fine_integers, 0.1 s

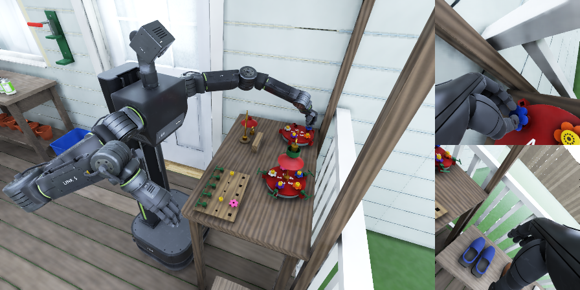R 402 -379 248, 0 0 -100, 99 17 0, 81, tips 13 -10 103, 18 89 104, 3 90 105, -11 90 102, -24 88 86. L 649 530 83, 1 2 -100, -51 -86 -3, 7, tips 13 -31 102, 19 -50 104, 5 -51 104, -8 -34 55, -18 -33 50. Base. Camera 711 -630 774, -38 68 -62, 88 48 0
40193,-37939,24842,-20195,-24020,48,8060,1256,-1044,10326,1775,8906,10425,331,8966,10526,-1055,8996,10216,-2367,8787,8574,64880,52970,8287,-30027,8317,-124,699,1332,-3059,10244,1935,-4955,10398,519,-5081,10370,-821,-3386,5485,-1783,-3286,4958,0,0,0

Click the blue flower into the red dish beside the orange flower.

40202,-37943,24835,-20190,-24013,40,8060,1252,-1034,10329,1776,8898,10428,330,8961,10529,-1056,8989,10218,-2367,8783,8577,64872,52965,8295,-30027,8317,-125,0,1432,-4259,9844,1835,-4355,10198,519,-4481,10170,-821,-3386,5285,-1783,-3286,4858,-12,12,1
